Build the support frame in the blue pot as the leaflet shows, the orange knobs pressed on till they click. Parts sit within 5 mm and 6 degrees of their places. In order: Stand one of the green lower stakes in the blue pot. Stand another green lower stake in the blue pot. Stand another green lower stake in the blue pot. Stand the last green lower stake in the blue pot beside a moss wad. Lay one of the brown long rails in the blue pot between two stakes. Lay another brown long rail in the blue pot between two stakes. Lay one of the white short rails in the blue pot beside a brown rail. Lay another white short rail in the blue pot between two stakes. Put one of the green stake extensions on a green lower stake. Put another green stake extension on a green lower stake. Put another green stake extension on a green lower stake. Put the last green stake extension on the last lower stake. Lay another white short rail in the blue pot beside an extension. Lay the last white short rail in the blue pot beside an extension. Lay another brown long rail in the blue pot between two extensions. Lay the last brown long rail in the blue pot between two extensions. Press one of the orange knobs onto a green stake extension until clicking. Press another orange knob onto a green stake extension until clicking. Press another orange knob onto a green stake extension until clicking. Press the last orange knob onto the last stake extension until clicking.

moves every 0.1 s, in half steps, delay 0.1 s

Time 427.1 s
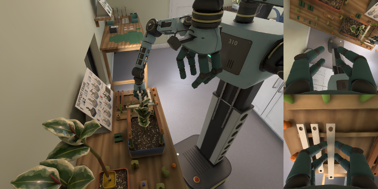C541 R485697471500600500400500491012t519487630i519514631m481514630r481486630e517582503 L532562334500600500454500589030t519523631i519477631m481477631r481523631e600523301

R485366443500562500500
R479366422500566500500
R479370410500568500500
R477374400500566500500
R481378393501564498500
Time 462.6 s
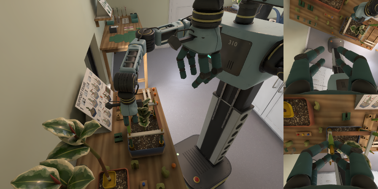C541 R481635358499600504488496599009t519489630i519514631m481507628r481496628e501572429 L532562334500600500454500589030t519523631i519477631m481477631r481523631e600523301

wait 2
R501500503
R502504501
R502506501
R502508501
R502510501
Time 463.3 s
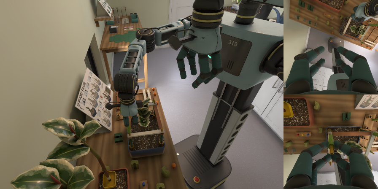C541 R481636358499600504488496599009t519489631i519513631m481507628r481496628e501572429 L532562334500600500454500589030t519523631i519477631m481477631r481523631e600523301

R501512503
R503512504
R503512504
R503512504
R501512503
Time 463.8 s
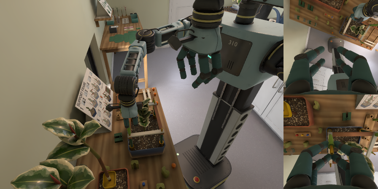C541 R481638358499600504488496599009t519489631i519513631m481507628r481496628e501573429 L532562334500600500454500589030t519523631i519477631m481477631r481523631e600523301

R502512501
R502512501
R504512502
R503512504
hold
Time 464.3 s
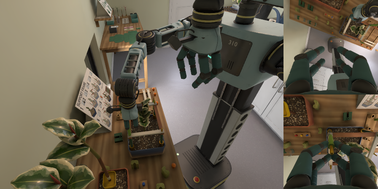C541 R481641357499600504488496599009t519489631i519513631m481507628r481496628e501574428 L532562334500600500454500589030t519523631i519477631m481477631r481523631e600523301

R501506503
R501498503
hold
hold
hold
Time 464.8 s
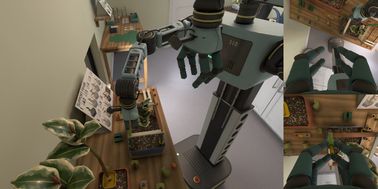C541 R481641357499600504488496599009t519489631i519513631m481507628r481496628e501575428 L533562334500600500454500589030t519523631i519477631m481477631r481523631e600523301

hold
hold
Rt500511496i500481492m500488494r500512494
R501498503t500503499i500495499m500497499r500503499
Rt500498500i500502500m500502500r500498500
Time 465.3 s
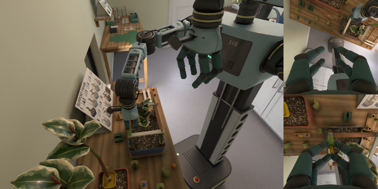C541 R481641357499600504488496599009t519489631i519513631m481507628r481496628e501575429 L533562334500600500454500589030t519523631i519477631m481477631r481523631e600523301

R501496503t500496500i500503500m500504500r500497500
Rt500493500i500506499m500507500r500491500
R503492504t500492500i500507499m500509501r500489501
R503474504t500495500i500504500m500509502r500489502
R503452504r500492502
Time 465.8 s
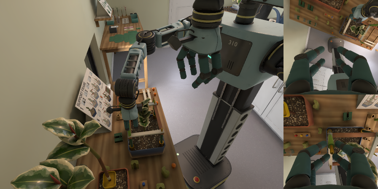C541 R480641357499600504488496599021t519482631i519519631m481513629r481489629e501574429 L532562334500600500454500589030t519523631i519477631m481477631r481523631e600523301

R501428503500502500500m500504501r500495501
R497418505501506498500r500497501
R484422519500516496500m500502501
R468436535499526493500
R442456565498542490500r500499500
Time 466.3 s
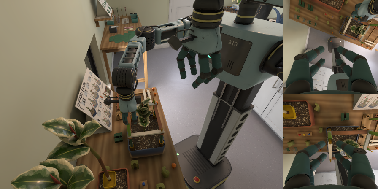C541 R480628358500600504491496600025t519479631i519521631m481520631r481480631e500569430 L533562334500600500454500589030t519523631i519477631m481477631r481523631e600523301

R421474592497554487500
R409496615497564487500
R408516626496566487500
R417536631494568486500
R427552633493568487500
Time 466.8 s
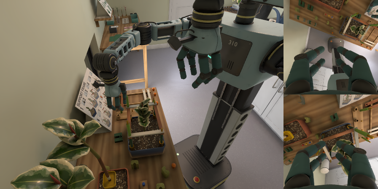C541 R465624375509600500527497596025t519479631i519521631m481521631r481480631e497568443 L532562334500600500454500589030t519523631i519477631m481477631r481523631e600523301

R439566633493568487500
R448576631492568489500
R461586628489568490500
R472594625488568492500
R483602621488568494500
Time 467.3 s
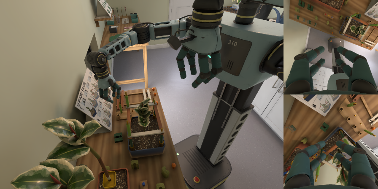C541 R453637401516598489568498574025t519479631i519521631m481521631r481480631e496575463 L532562334500600500454500589030t519523631i519477631m481477631r481523631e600523301

R490608621488568494500
R499610616487566495500
R504608610487564495500
R508596594487556498500
R508580576489546499500
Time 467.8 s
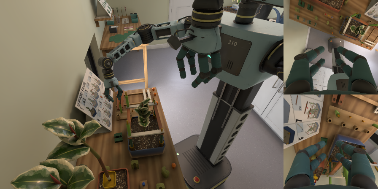C541 R450658424511596473594499535025t519479631i519521631m481521631r481480631e503583483 L532562334500600500454500589030t519523631i519477631m481477631r481523631e600523301

R509556552493532501500
R508536533496520500500
R505518516
R504508506500504500500
hold
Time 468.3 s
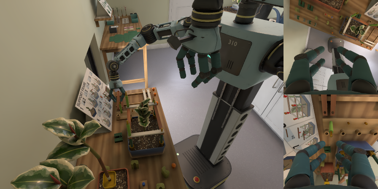C541 R451670435505594466599500513025t519479631i519521631m481521631r481480631e508586490 L532562334500600500454500589030t519523631i519477631m481477631r481523631e600523301

hold
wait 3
R504498497
R505498496
hold
hold
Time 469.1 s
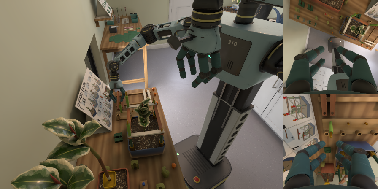C541 R451671435505594466599500513025t519479631i519521631m481521631r481480631e508586490 L532562334500600500454500589030t519523631i519477631m481477631r481523631e600523301

hold
R503526499499502502500
R504554497
R504576497
R504580497
R503566499
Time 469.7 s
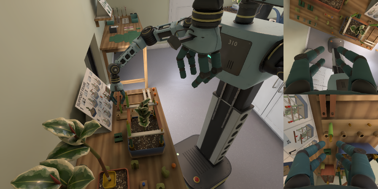C541 R451677435504594466599500512025t519479631i519521631m481521631r481480631e507589488 L532562334500600500454500589030t519523631i519477631m481477631r481523631e600523301

R503546499
R503524499
hold
hold
hold
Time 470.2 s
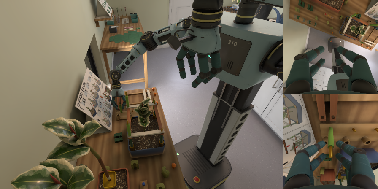C541 R451687435504594466599500512025t519479631i519521631m481521631r481480631e507594483 L532562334500600500454500589030t519523631i519477631m481477631r481523631e600523301

Rt500505500i500494500m500494500r500505500
R504498500
Rt500505500i500494500m500494500
Rt500505500i500494500m500494500r500505500
Rt500505500i500494500m500494500r500505500
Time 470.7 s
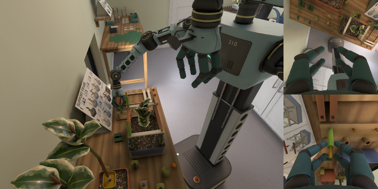C541 R451687435504594466599500512015t519485631i519515631m481515631r481484631e507594483 L532562334500600500454500589030t519523631i519477631m481477631r481523631e600523301

Rt500505500
Rt500503499i500494498m500496498r500503499
Rt500509496i500485493m500488494r500512495
Rt500515493i500476487m500480489r500520490
R502496501t500517491i500474485m500479488r500520488
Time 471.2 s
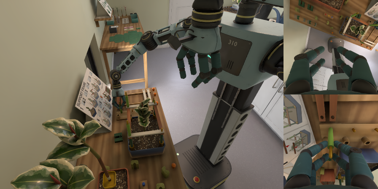C541 R451687435504594466599500512010t519487631i519513632m481506629r481492629e507594484 L532562334500600500454500589030t519523631i519477631m481477631r481523631e600523301

R502478501t500517492i500473486r500518490
R503456499m500482490e496472516
R505438498
R511430497500498500500
R530428493500490500500
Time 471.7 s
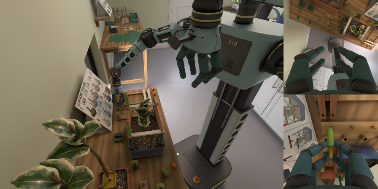C541 R451681435503594466599501512008t519488630i519513631m481504628r481494628e507591486 L532562334500600500454500589030t519523631i519477631m481477631r481523631e600523301

R557426486500478500500
R585422479500466500500
R608414474499458497500
R620410472499450497500
R626408470499446497500
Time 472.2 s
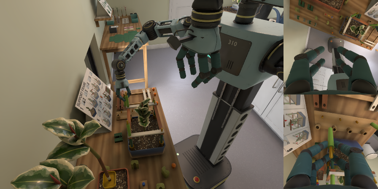C541 R465665431509594467596501529008t519488630i519513631m481504628r481494628e510582496 L532562334500600500454500589030t519523631i519477631m481477631r481523631e600523301

R628408469501442498500
R628408469501440498500
R627410467501438498500
R627412462501436498500
R627414458499436497500
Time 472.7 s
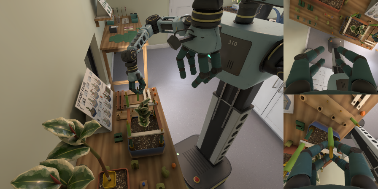C541 R490647425521594474577501564008t519488630i519513631m481504628r481494628e516576503 L532562334500600500454500589030t519523631i519477631m481477631r481523631e600523301

R625418454499436497500
R611428456499442497500
R592442462501452498500
R567460471501464498500
R545474483501476498500
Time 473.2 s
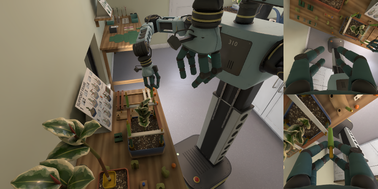C541 R512633417529594484547501588008t519488630i519513631m481504628r481494628e513575501 L532562334500600500454500589030t519523631i519477631m481477631r481523631e600523301

R525486490
R513492496
hold
hold
hold
hold
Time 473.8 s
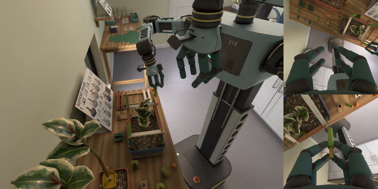C541 R516630415531594486540500592008t519488630i519513631m481504628r481494628e511575498 L532562334500600500454500589030t519523631i519477631m481477631r481523631e600523301

hold
hold
R502500501
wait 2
R496506482501500498500e484500478
R491510466504500497500e471502460
R490516463
R491516473i500473485
R497512487501500498500
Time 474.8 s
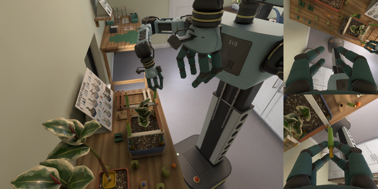C541 R514632411532594488540498592008t519488630i519513631m481504628r481494628e507575494 L532562334500600500454500589030t519523631i519477631m481477631r481523631e600524302

R502506496
R503502499500500500500
hold
R502500501
hold
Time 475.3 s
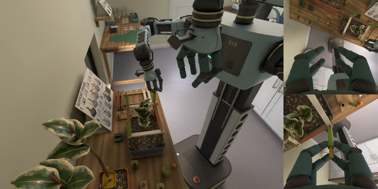C541 R514633410533594488540498592008t519488630i519512631m481504628r481494628e506576492 L532562334500600500454500589030t519523631i519477631m481477631r481523631e600524302

hold
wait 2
R503500499
R503504499
R503506499
R502510501
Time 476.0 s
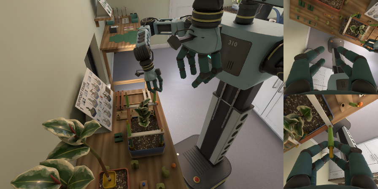C541 R514634410533594488540498592008t519488630i519512631m481504628r481494628e506576492 L532562334500600500454500589030t519523631i519477631m481477631r481523631e600524302

R502510501
R502512501
R503512499
R503512499
R503512499
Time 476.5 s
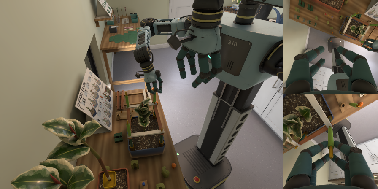C541 R514636410533594488540498592008t519488630i519512631m481504628r481494628e506577492 L532562334500600500454500589030t519523631i519477631m481477631r481523631e600524302

R502510501
R502512501
R502512501
R502512501
R502512501
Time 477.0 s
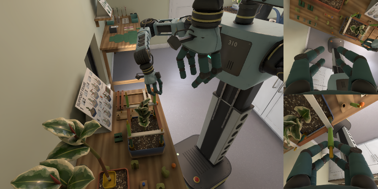C541 R514639410533594488540498592008t519488630i519512631m481504628r481494628e506577491 L532562334500600500454500589030t519523631i519477631m481477631r481523631e600524302

R502510501
hold
R502498501
hold
hold
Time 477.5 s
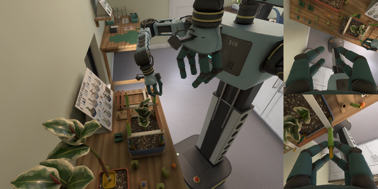C541 R514640410533594488540498592008t519488630i519512631m481504628r481494628e506578491 L533562334500600500454500589030t519523631i519477631m481477631r481523631e600524302

hold
hold
hold
Rt500512495i500479490m500486493r500514493
R503498499t500504499i500492497m500495498r500505498
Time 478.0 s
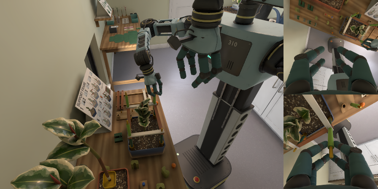C541 R514640410533594488540498592008t519488630i519512631m481504628r481494628e506578491 L532562334500600500454500589030t519523631i519477631m481477631r481523631e600524302

Rt500499500i500501500m500501500r500499500
R503496499t500497500i500503500m500503500r500497500
Rt500495500i500505500m500505500r500495500
R502492501t500492500i500507499m500511501r500491501
R502474501t500494500m500512502r500491502
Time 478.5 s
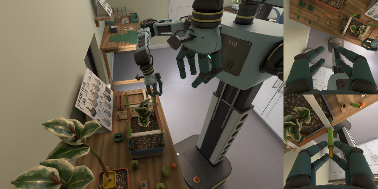C541 R514639410533594488540498592017t519484631i519516632m481508629r481490629e506578491 L532562334500600500454500589030t519523631i519477631m481477631r481523631e600524302

R502454501t500497500i500503500m500510502r500492502
R502436501i500501500m500506501
R501428503500502500500
R489436512503510504500m500502500r500498500
R473452527504522506500
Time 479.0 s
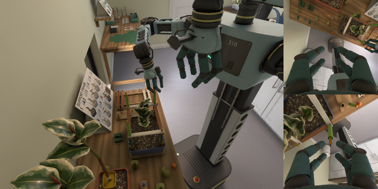C541 R513629410532594488540498591025t519479631i519521631m481519631r481481631e506575492 L532562334500600500454500589030t519523631i519477631m481477631r481523631e600524302

R457476541504532509500
R446500553505538512500
R448530557507542513500
R456558559509546514500
R473590556512554515500
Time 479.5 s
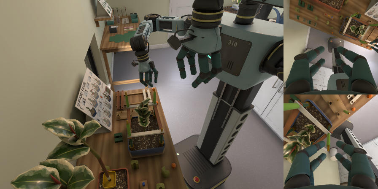C541 R504628418523596485560498580025t519479631i519521631m481520631r481480631e512572500 L532562334500600500454500589030t519523631i519477631m481477631r481523631e600524302

R489614557516562517500
R508630558519566516500
R524634559520568515500
R537632559519566512500
R546626560519564512500
